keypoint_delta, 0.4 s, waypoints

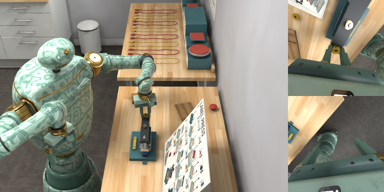R -345 1004 954, 0 100 0, -55 0 -84, 110. L -26 1187 1384, 0 100 -1, -99 0 -17, 25. Base. Camera 2147, -2 61 79, 100 3 0

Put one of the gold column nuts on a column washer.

R500500500 L501502500527499521469499481 B500500501
